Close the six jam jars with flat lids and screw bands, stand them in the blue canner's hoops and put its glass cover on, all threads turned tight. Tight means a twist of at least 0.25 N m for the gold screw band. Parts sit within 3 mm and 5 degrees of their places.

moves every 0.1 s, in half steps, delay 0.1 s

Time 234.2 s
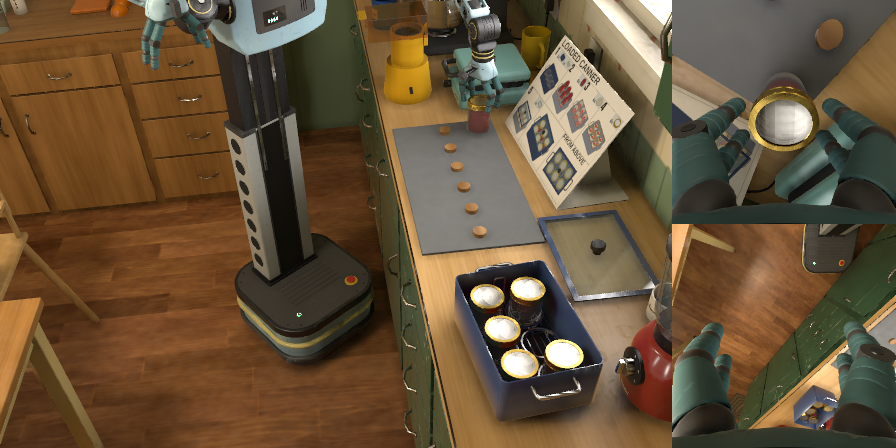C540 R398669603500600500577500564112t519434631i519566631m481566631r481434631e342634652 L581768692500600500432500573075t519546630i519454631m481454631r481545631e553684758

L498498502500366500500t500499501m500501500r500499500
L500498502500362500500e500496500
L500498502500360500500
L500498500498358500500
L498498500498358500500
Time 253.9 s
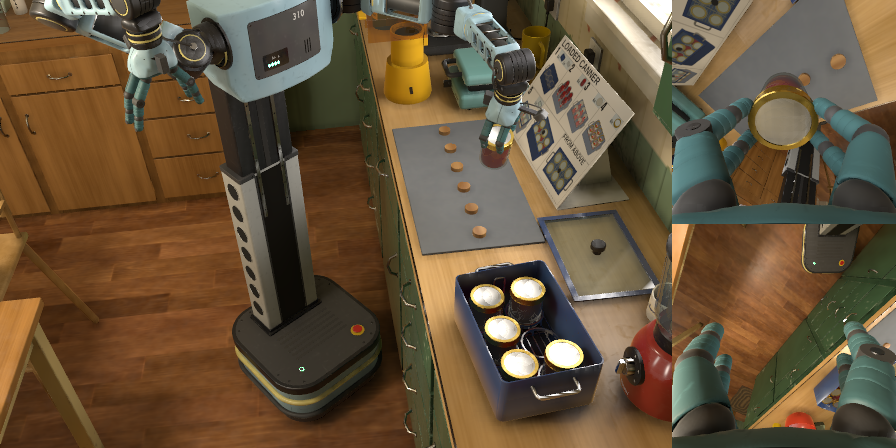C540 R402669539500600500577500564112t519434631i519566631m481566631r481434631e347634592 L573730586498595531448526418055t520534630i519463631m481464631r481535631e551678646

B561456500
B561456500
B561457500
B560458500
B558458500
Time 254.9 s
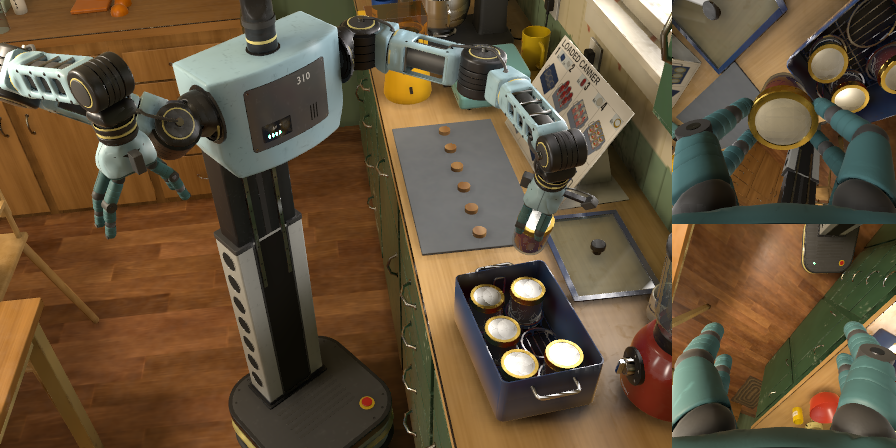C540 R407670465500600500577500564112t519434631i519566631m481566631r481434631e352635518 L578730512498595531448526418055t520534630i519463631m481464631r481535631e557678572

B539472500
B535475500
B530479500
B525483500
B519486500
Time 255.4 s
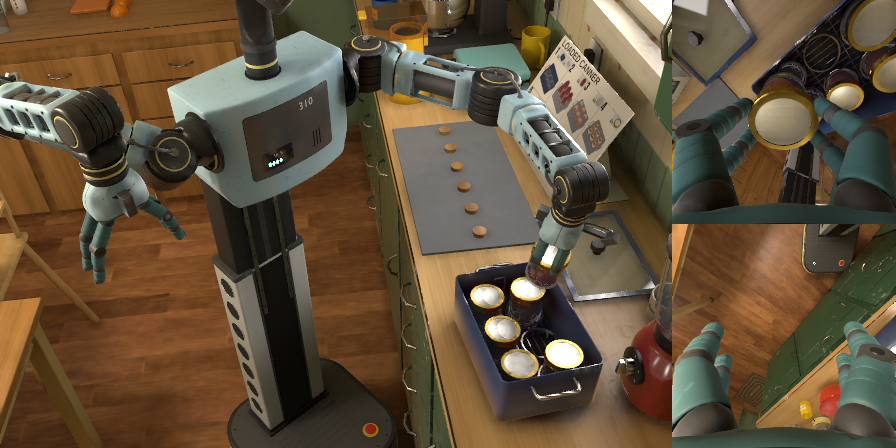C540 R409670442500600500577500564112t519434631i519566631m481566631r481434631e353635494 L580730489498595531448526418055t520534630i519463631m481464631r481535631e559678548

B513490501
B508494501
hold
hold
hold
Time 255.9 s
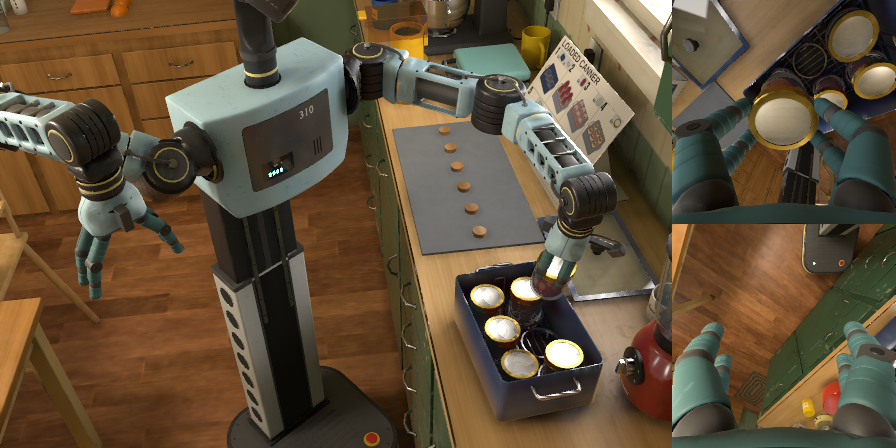C540 R409669436500600500577500564112t519434631i519566631m481566631r481434631e354635486 L581730484498595531448526418055t520534630i519463631m481464631r481535631e559678541

hold
hold
hold
hold
hold
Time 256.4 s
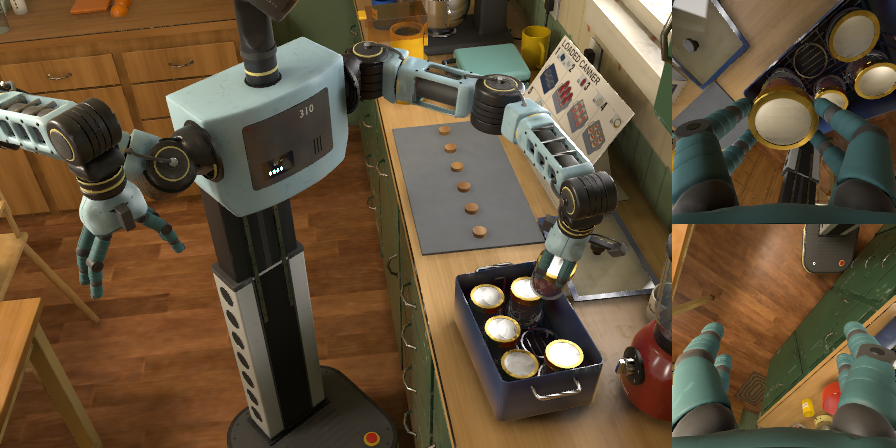C540 R410670436500600500577500564112t519434631i519566631m481566631r481434631e354634486 L581730484498595531448526418055t520534630i519463631m481464631r481535631e559678540

hold
L500502504494484499500
L500510504486466497500
L502518504476444494500
L502520504469428489500
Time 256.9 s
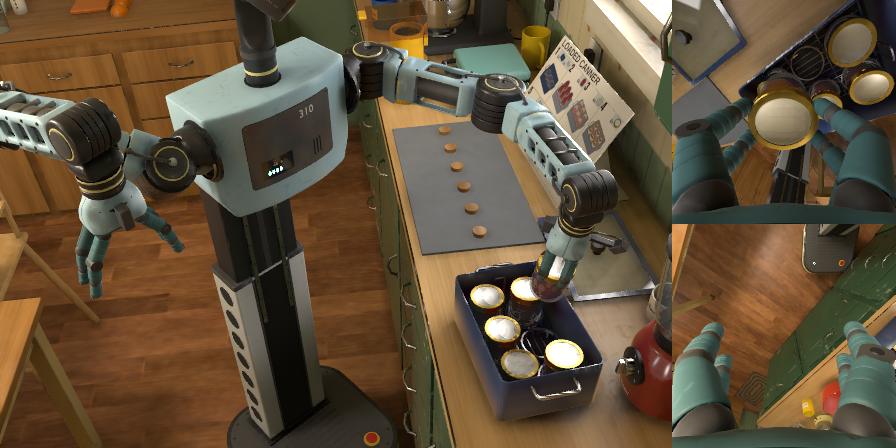C540 R410669436500600500577500564112t519434631i519566631m481566631r481434631e354635486 L581732484496596526458522412055t520534630i519463631m481464631r481535631e560679542

L501520506467422487500
L499518506469424485500
L497514506477438486500
L496512504485454489500
L498506502493472493500
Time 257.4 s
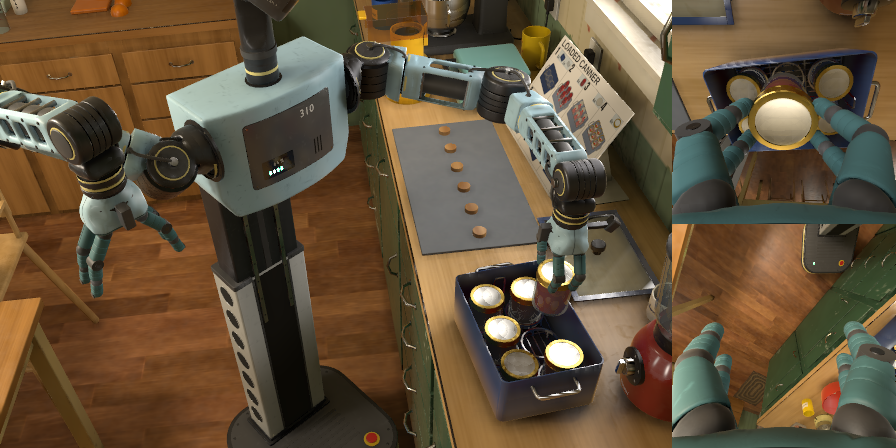C540 R410669437500600500577500564112t519434631i519566631m481566631r481434631e354635486 L581737484499600502512502401055t520534630i519463631m481464631r481535631e566683557

L498502500
L498498500498496500500
L498496502
Li499536489m499535489r499466489
Li499536489m499535489r499466489
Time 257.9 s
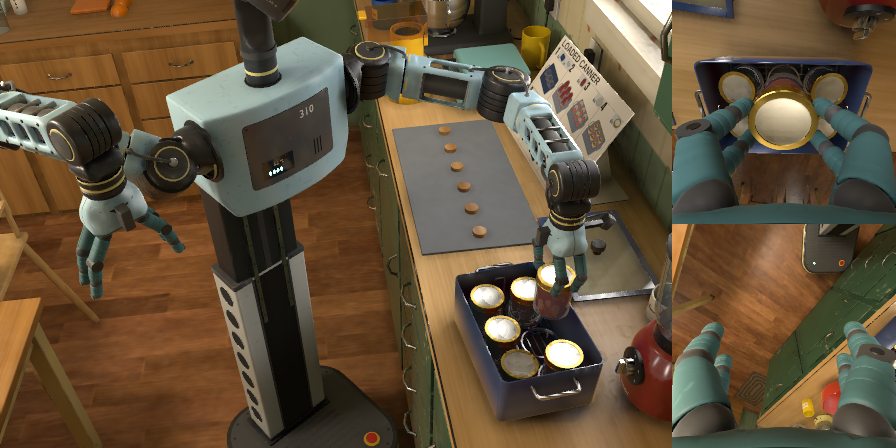C540 R410669436500600500577500564112t519434631i519566631m481566631r481434631e354634486 L581738483500600501518501402055t520534630i519463631m481464631r481535631e566684558

Li499536489m499535489r499466489
Li499536489m499535489r499466489
L496502502i499536489m499535489r499466489
L490522501i499536489m499535489r499466489
L486548503500502500500i499536489m499535489r499466489
L488576503i499536489m499535489r499466489
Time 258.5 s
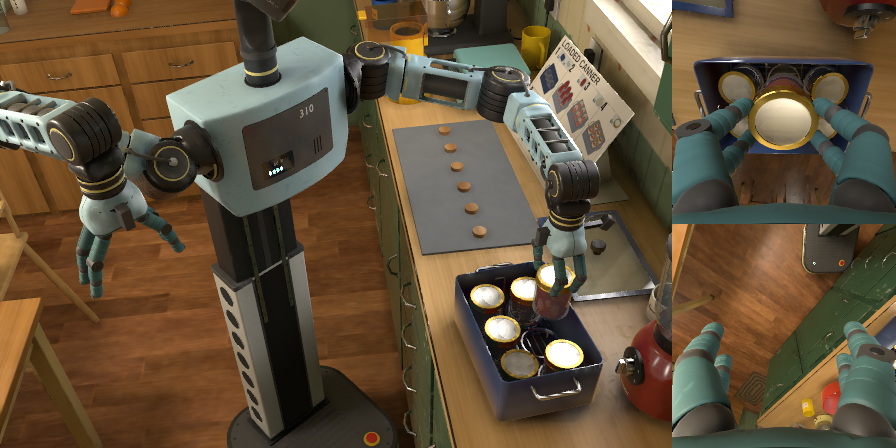C540 R410669436500600500577500564112t519434631i519566631m481566631r481434631e354634486 L581739483500600500518501402055t520534630i519463631m481464631r481535631e566684558

L492592503i499536489m499535489r499466489
L496596504i499536489m499535489r499466489
L498588502i499536489m499535489r499466489
L500568502i499536489m499535489r499466489
L498550502i499536489m499535489r499466489
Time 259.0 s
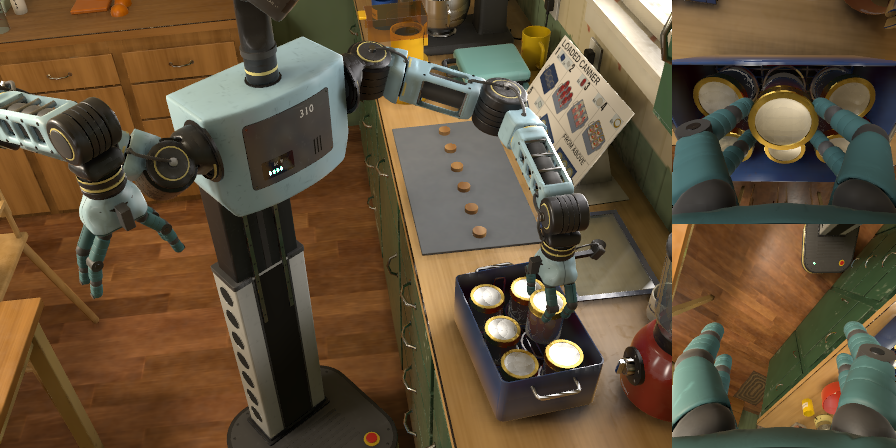C540 R410669436500600500577500564112t519434631i519566631m481566631r481434631e354634486 L580757483499600501517501401055t520534630i519463631m481464631r481535631e564691557

L498536504i499536489m499535489r499466489
L498528504i498536489m498535489r498466489
L498526504i498536489m498535489r498466489
L498522502i498536489m498535489r498466489
L498514502i498536489m498535489r498466489
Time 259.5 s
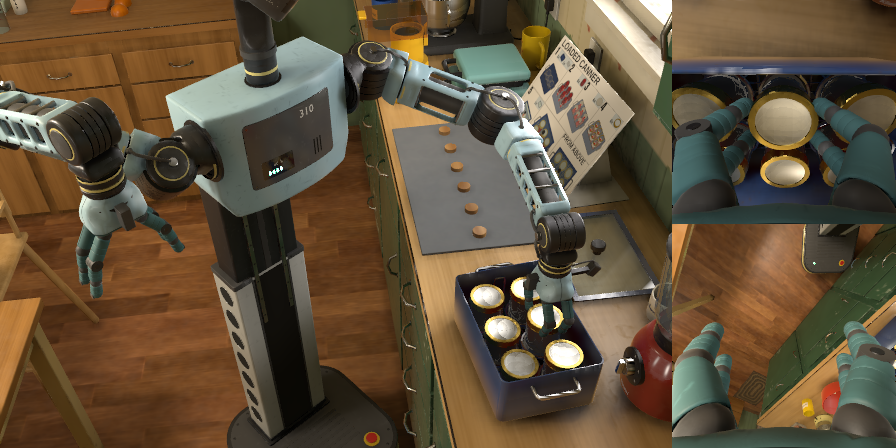C540 R410669436500600500577500564112t519434631i519566631m481566631r481434631e354635486 L579767483500600501517501401055t520534630i519463631m481464631r481535631e562695556

Li498536489m498535489r498466489
Li498536489m498535489r498466489
Li498536489m498535489r498466489
Li498536489m498535489r498466489
L500496502i498536489m498535489r498466489
Li498536489m498535489r498466489
Li498536489m498535489r498466489
Li498536489m498535489r498466489
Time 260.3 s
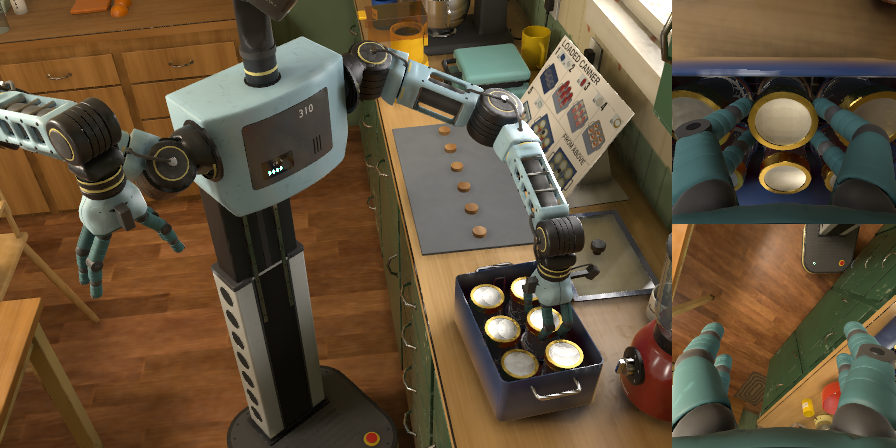C540 R410669436500600500577500564112t519434631i519566631m481566631r481434631e354634486 L579769483500600501517501401055t520534630i519463631m481464631r481535631e562696556

Li498536489m498535489r498466489
Li498536489m498535489r498466489
Li498536489m498535489r498466489
Li498536489m498535489r498466489
Li498536489m498535489r498466489
L498500502t500486498i499523496m499522496r499478496
Lt500498500i500504500m500504500r500496500
L498502502t500502500i500498500m500498500r500502500
Lt500503500i500497500m500497500r500503500
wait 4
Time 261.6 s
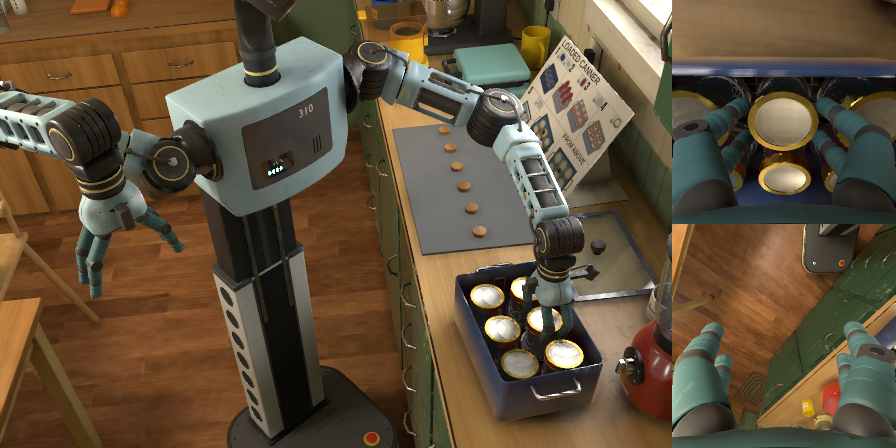C540 R410669436500600500577500564112t519434631i519566631m481566631r481434631e354634485 L579769483500600501517501401062t520538630i519460631m481461631r481538631e562696555

L500490504
L500466504
L503436508500498500500i500501500m500501500
L512410521500494500500i500502500
L528408543500488500500t499500500
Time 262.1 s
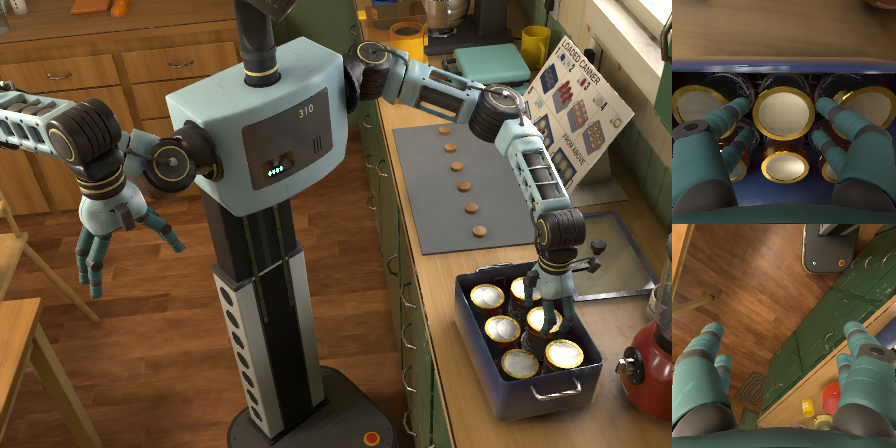C540 R410669436500600500577500564112t519434631i519566631m481566631r481434631e354634486 L580761484500600500518500402062t520538631i519460631m481461631r481538631e564692558

L550432575500482500500
L568468600500476500500
L580500617500472500500
L584522620500468500500
L582530619500466500500
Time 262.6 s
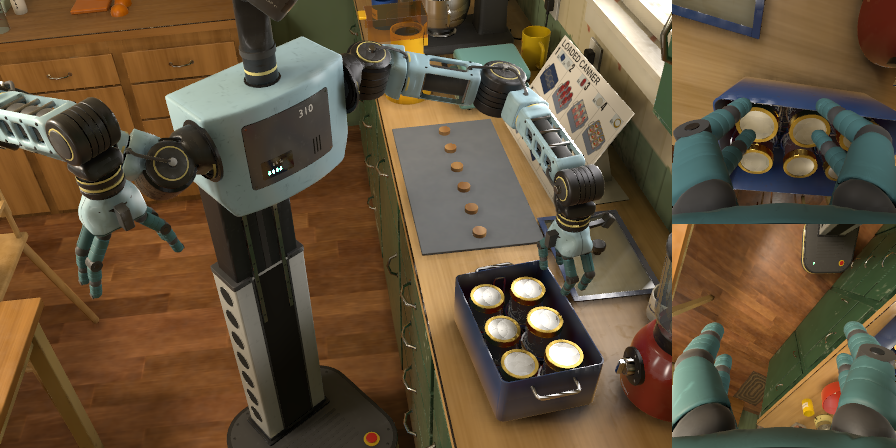C540 R409669436500600500577500564112t519434631i519566631m481566631r481434631e354634486 L592753501500600500532500405061t519538631i519461631m481461631r481538631e567688571

L580532617500466500500
L578532617502464500500
L580532617502464500500
L578534617500464500500
L580534617500466500500
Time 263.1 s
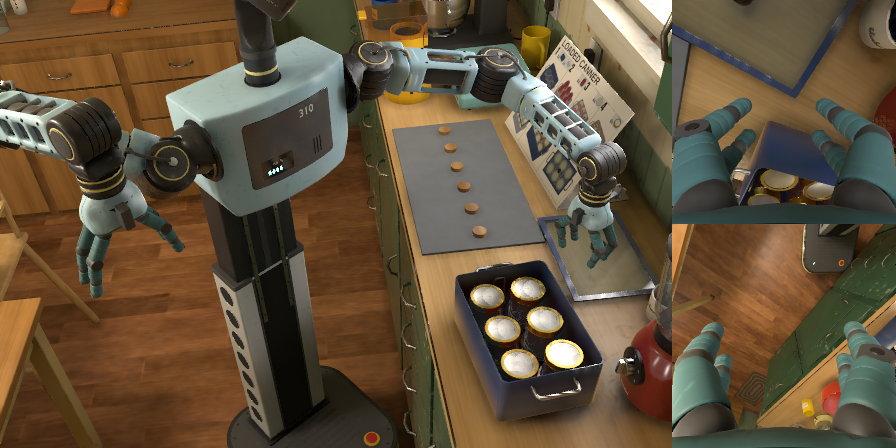C540 R410669436500600500577500564112t519434631i519566631m481566631r481434631e354634485 L609760525499600500556500417060t519538631i519461631m481461631r481538631e566688585

L580536617500468498500
L577542611500472498500
L568550600500476498500
L555554583500482498500
L537552557502486498500
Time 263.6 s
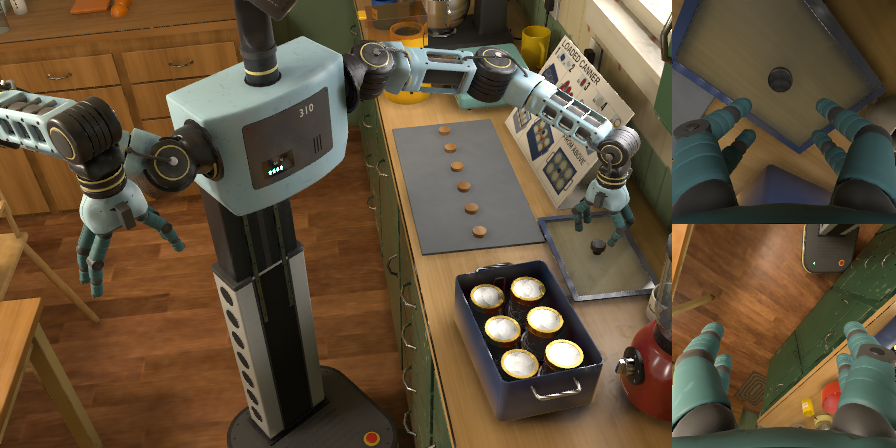C540 R410669437500600500577500564112t519434631i519566631m481566631r481434631e354634485 L627771550499600499573500432060t519538631i519461631m481461631r481538631e565691588

L519542532
L507526513
hold
L498502500500500498500
L498498500
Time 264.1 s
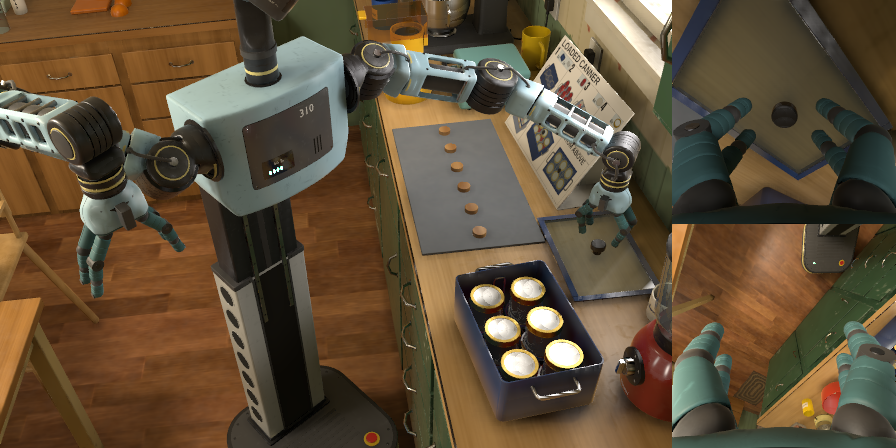C540 R410669436500600500577500564112t519434631i519566631m481566631r481434631e354634485 L630777554499600500575500434060t519538631i519461631m481461631r481538631e565694584

hold
hold
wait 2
L496498498
hold
hold
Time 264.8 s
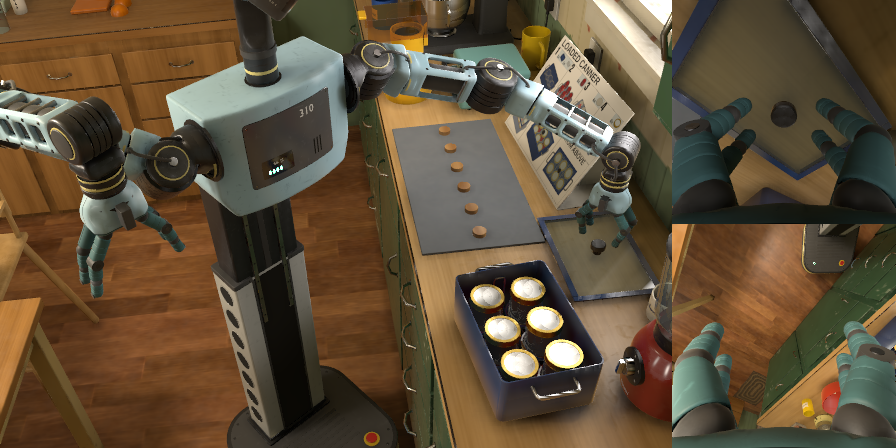C540 R410669436500600500577500564112t519434631i519566631m481566631r481434631e354634485 L630777554500600500575500434060t519538631i519461631m481461631r481538631e565694584

L498498500
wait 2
L492514495498500496500t500496501i500504500m500503500r500496500
L489530493499500492500t500495501i500505500m500505500r500495500
L487540493499500490500t500495500i500505500
L490542495t500495500i500505500m500505500r500495500
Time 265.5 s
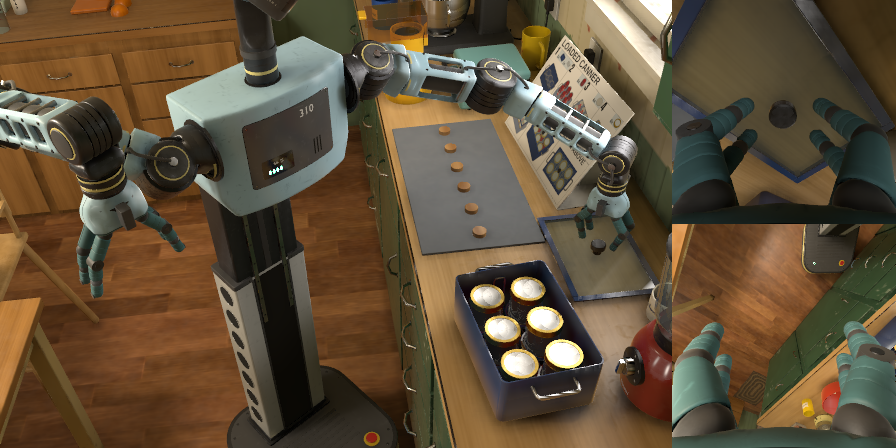C540 R410669436500600500577500564112t519434631i519566631m481566631r481434631e354634485 L629780553503600500575498434054t519534631i519464631m481464631r481535631e564695585

L492536495498500496500t500496500i500505500m500505500r500495500
L496532498t500497500
Lt500490498i500516497m500516497r500484497
L498510502t500496499i500505499m500505499r500495499
Lt500501500i500499500m500499500r500501500
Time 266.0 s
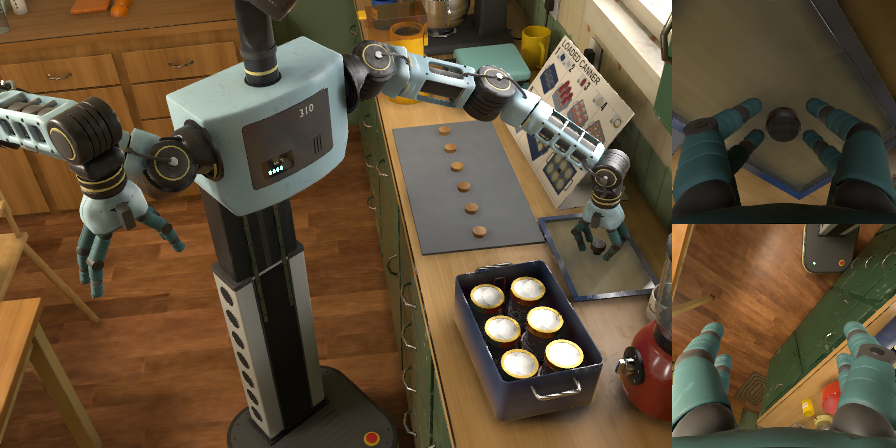C540 R410669436500600500577500564112t519434631i519566631m481566631r481434631e354634485 L628786552505600499575496434035t519526630i519474630m481474630r481525630e563698583

Lm500494501
hold
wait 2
Lt500495500i500505500m500505500r500496500
Li500505500
Lr500495500
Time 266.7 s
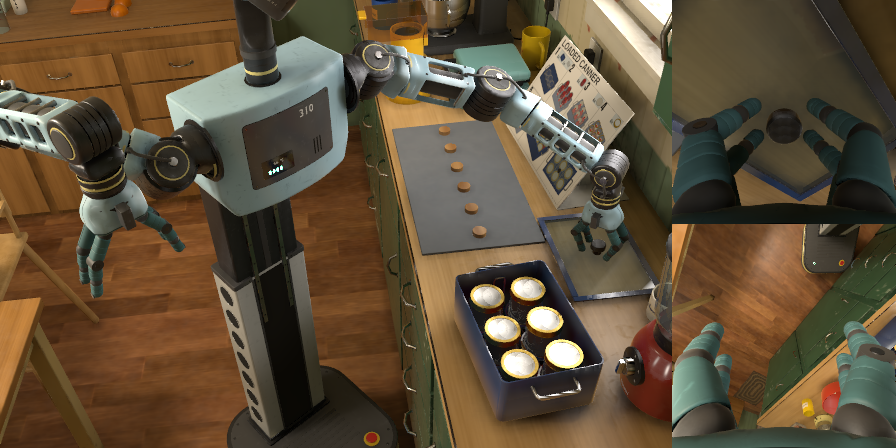C540 R410669436500600500577500564112t519434631i519566631m481566631r481434631e354634485 L628787552505600499575496434041t519529631i519471631m481471631r481529631e563698583

Lt500495500i500505500m500505500r500496500
L500498500t500496500i500504500m500505500r500496500
Lt500496500i500504500m500505500r500496500
Lt500496500i500504500m500505500r500496500
Lt500496500i500504500m500505500r500496500
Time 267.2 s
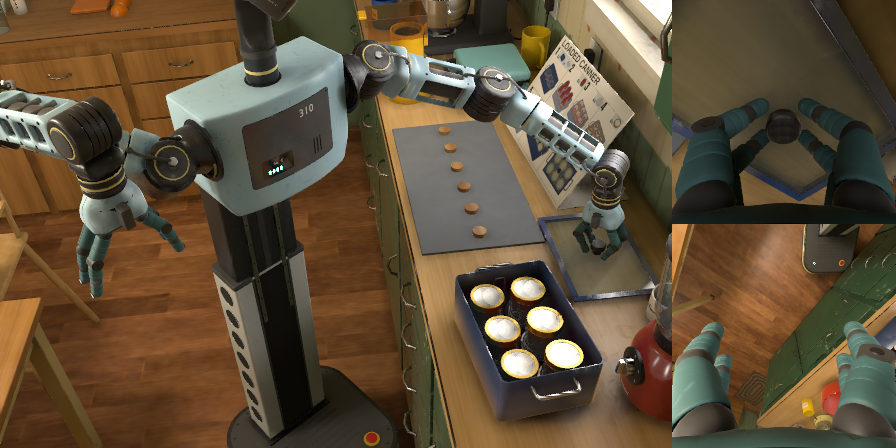C540 R410669436500600500577500564112t519434631i519566631m481566631r481434631e354634485 L628787552505600499575496434026t519521631i519478631m481479631r481522631e563698583

Lt500496500i500504500m500505500r500496500
Lt500496500i500504500m500505500r500499500
Lt500496500i500504500m500505500r500502500
Lt500496500i500504500m500505500
L498498502t500496500i500504500m500499500
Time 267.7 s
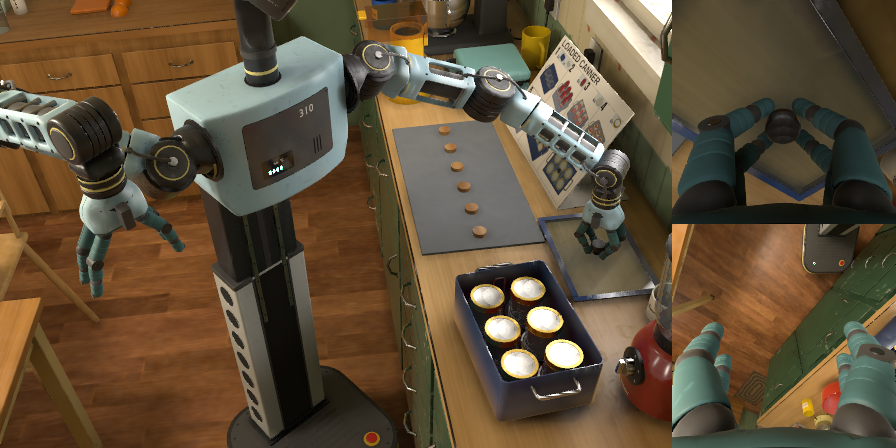C540 R410669436500600500577500564112t519434631i519566631m481566631r481434631e354634485 L628787552505600499575496434015t519515631i519484631m481485631r481519631e563698583

Lt500496500i500502500
Lt500496498i500507497m500509496r500491498
Lt500492496i500514494m500518493r500484495
L496494502i500515493m500519492r500484494
L496468500t500491496
L496436500t499490496i500514494m500516493r500488495
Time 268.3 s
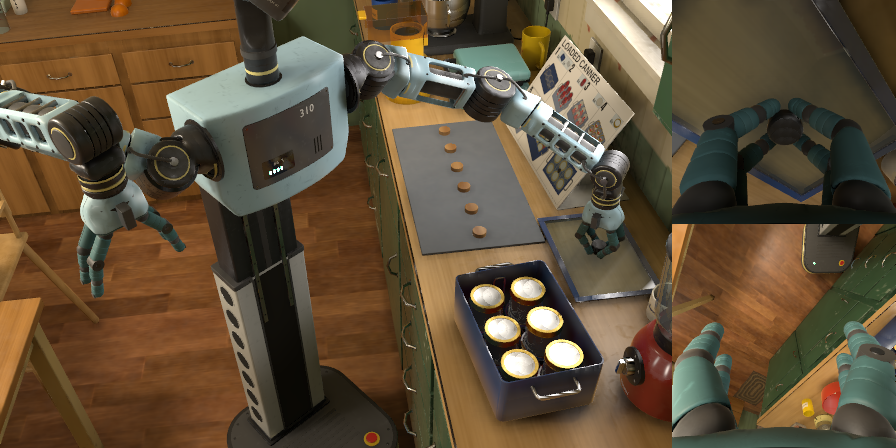C540 R410669436500600500577500564112t519434631i519566631m481566631r481434631e354634485 L628786552505600499575496434006t519511630i519489629m481490630r481514629e563698584

L498402502t499489495i500515493m500517492r500485494
L496382502t499488494i500516492m500518491r500484493
L496366502i500515493
L492364497t499489495i500516492
L475376486
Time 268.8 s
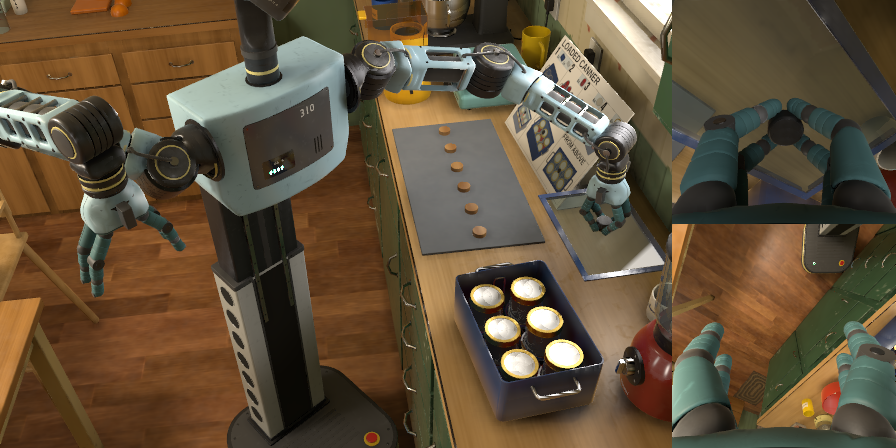C540 R410669437500600500577500564112t519434631i519566631m481566631r481434631e354634486 L628766552506600499575495434004t519510629i519490629m481491630r481513629e564689593

L450396474500498500500
L423426457
L402452447500496502500
L391474440500496502500
L387486436500496502500
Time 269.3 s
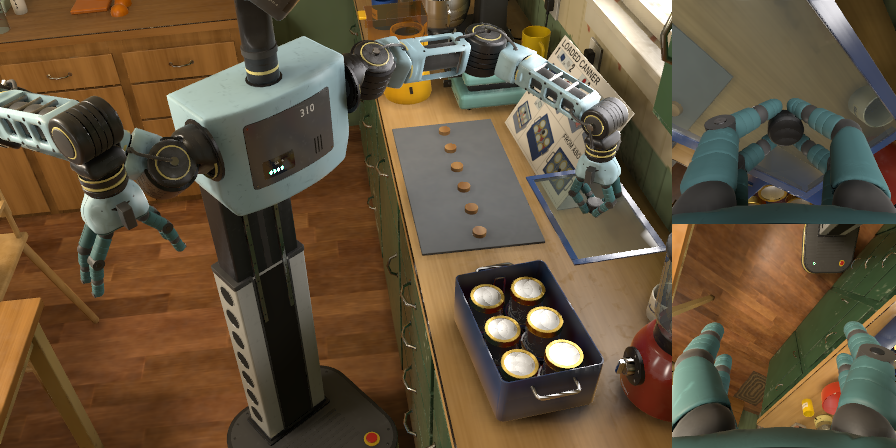C540 R410669437500600500577500564112t519434631i519566631m481566631r481434631e354634485 L616750545506600499576495435003t519510629i519491629m481491630r481513629e562682602

L387494432498496502500
L390496428498496502500
L396496421498494502500e510508475
L403496413500494502500e516514457
L412496404e522518436
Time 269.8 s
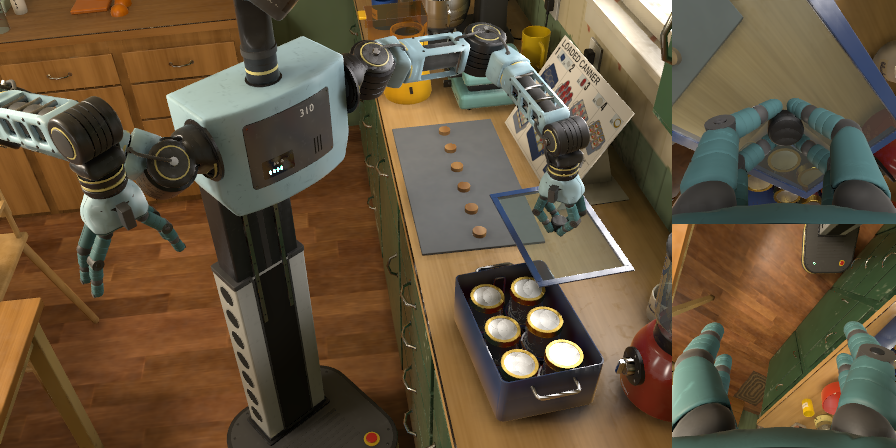C540 R410669437500600500577500564112t519434631i519566631m481566631r481434631e354634485 L594750530506600499579495438003t519510629i519491629m481491630r481513629e562682602

L420496399500496502500e523520424
L431496392500496502500e519526413
L439496388498496500500e516526403
L448496385498496500500
L452494383498496500500
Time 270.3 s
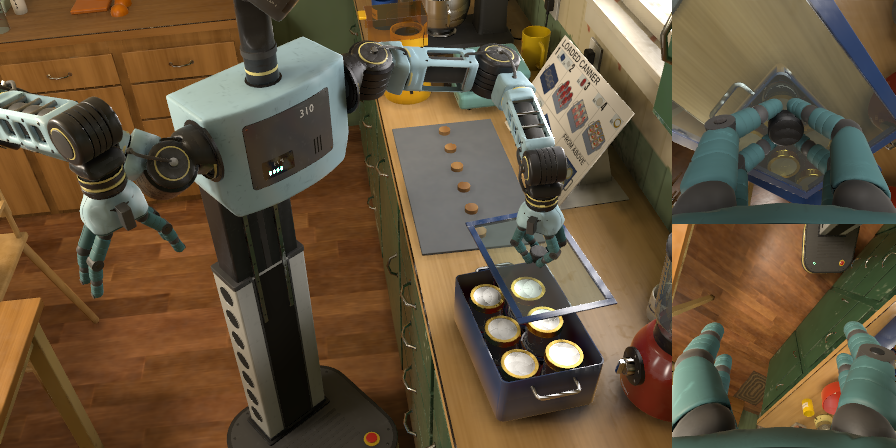C540 R410669436500600500577500564112t519434631i519566631m481566631r481434631e354634485 L579750508505600500581496441003t519510629i519491629m481491630r481513629e566686586

L456494384
L457494390500496500500
L464496407
L472494431
L483494460
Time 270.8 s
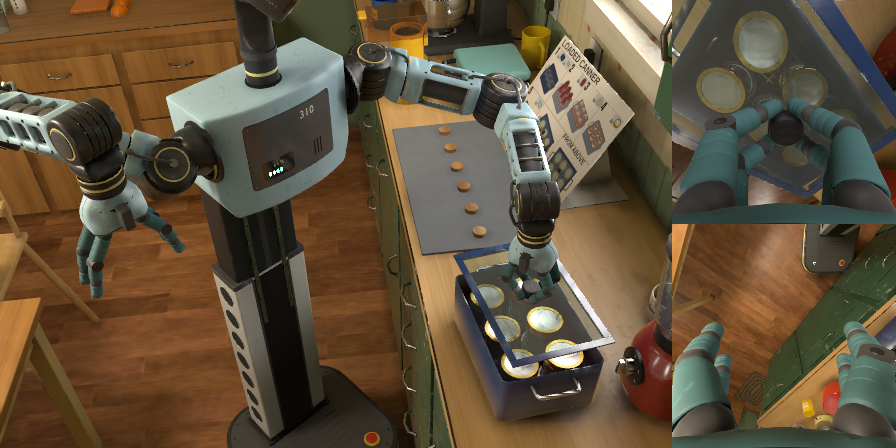C540 R410669436500600500577500564112t519434631i519566631m481566631r481434631e354635486 L570750485505600501582496443003t519510629i519491629m481491630r481513629e565691563

hold
hold
hold
L500496504498500500500
hold
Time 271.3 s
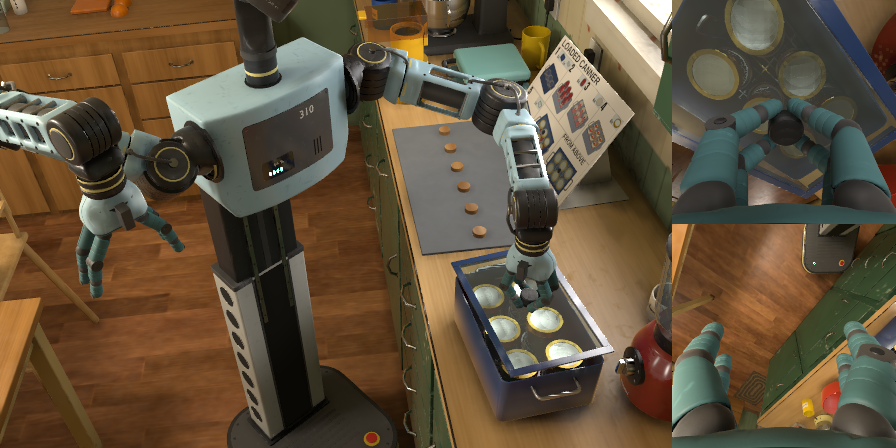C540 R410669436500600500577500564112t519434631i519566631m481566631r481434631e354635486 L569750481505600500582496443003t519510629i519491629m481491630r481513629e564691558

hold
L498504500498504498500
L496514498498508498500
L496524498498510498500
L498524498498508498500
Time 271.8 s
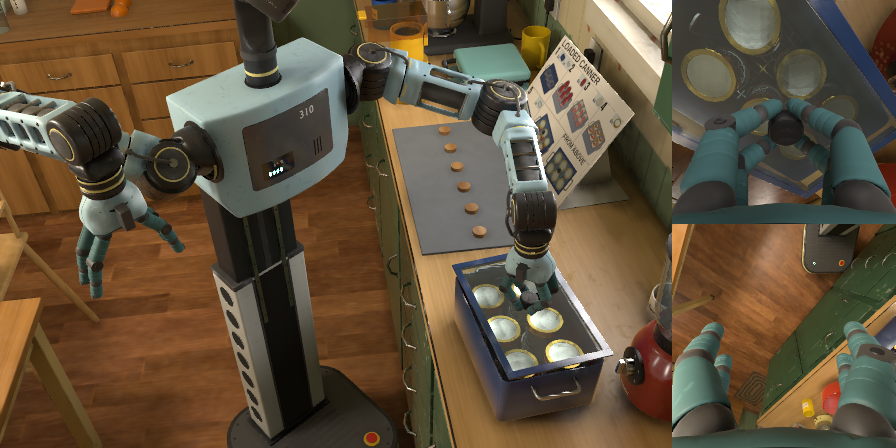C540 R410669436500600500577500564112t519434631i519566631m481566631r481434631e354635486 L569752481506600499581495441003t519510629i519491629m481491630r481513629e564691558

L498522500
L498516502
L498514502
L498512504
L498508504t499488495i500517491m500519490r500483492
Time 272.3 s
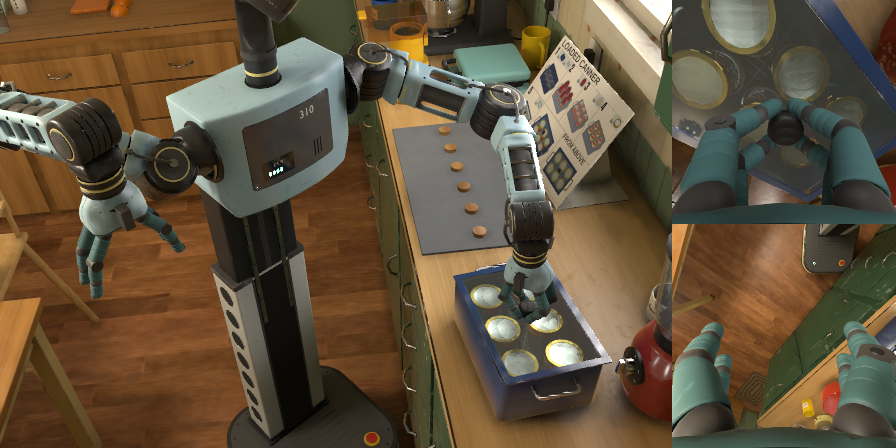C540 R410669436500600500577500564112t519434631i519566631m481566631r481434631e354635486 L569757480507600498579494439003t519510629i519491629m481491629r481513629e563694558

hold
hold
hold
L500498500
L500496496
L501496492
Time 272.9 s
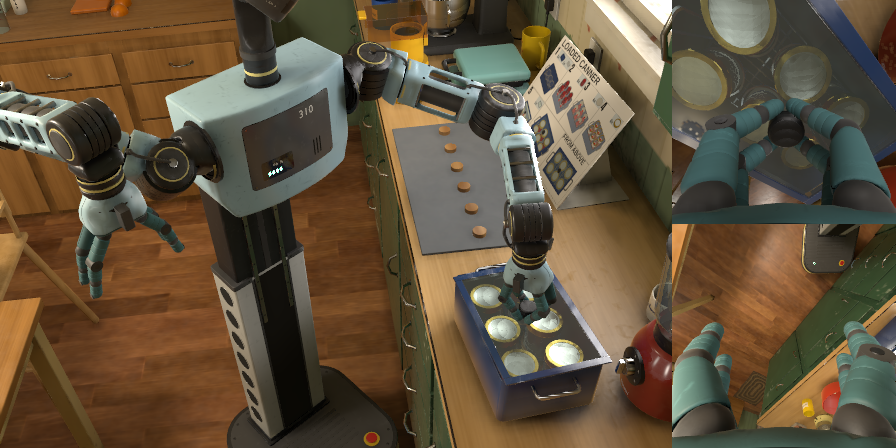C540 R410669436500600500577500564112t519434631i519566631m481566631r481434631e354635485 L569758480507600498579494439001t519509629i519492628m481493629r481512629e563694557

L503498492
L500502496
L500504500
hold
L498498502
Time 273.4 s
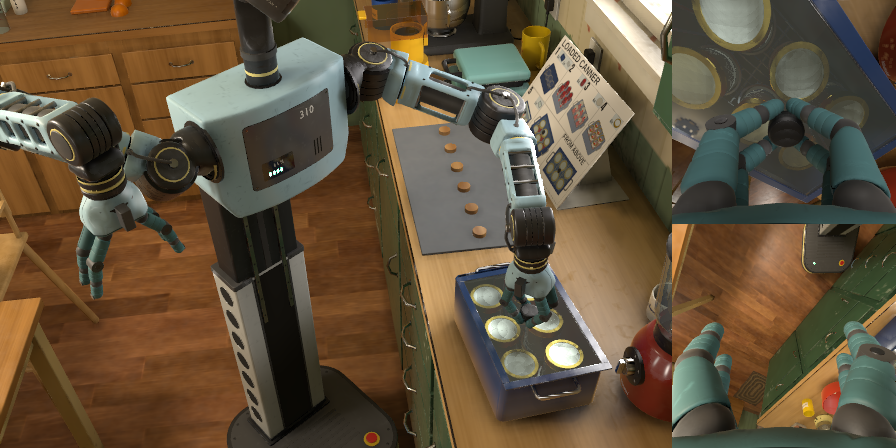C540 R410669436500600500577500564112t519434631i519566631m481566631r481434631e354635486 L569759479507600498579494439001t519509629i519492628m481493629r481512629e563694556

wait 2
L500502502t499489495i500515493m500517491r500485493
Lt499497498i500506497m500508496r500492497
Lt499510501i500490502m500491501r500507501
Lt499519502i500479503m500478502r500517502
Lt499521502i500476503m500476502r500519502
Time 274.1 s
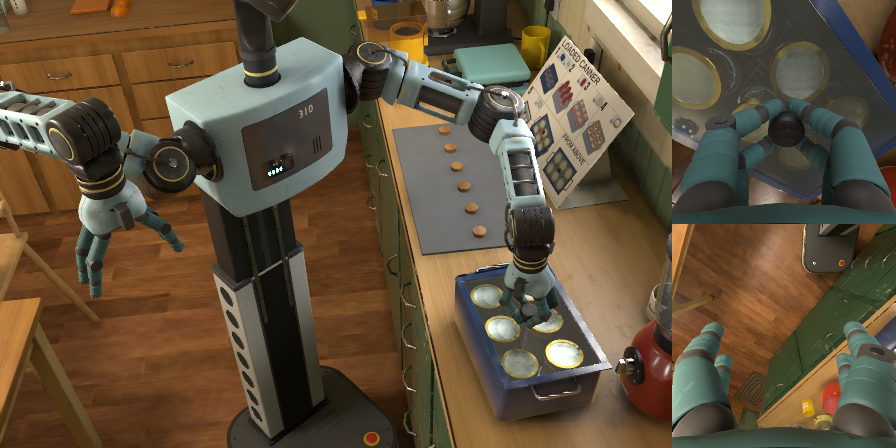C540 R409669436500600500577500564112t519434631i519566631m481566631r481434631e354635485 L569759479507600498579494439004t519511629i519491628m481492629r481513629e563694556

L500500502t500516501i500478502m500475502r500516502
Lt500506500i500482501m500479501r500507501
Li500486500m500483501r500502500
Lm500487501
Lt500499500m500491501
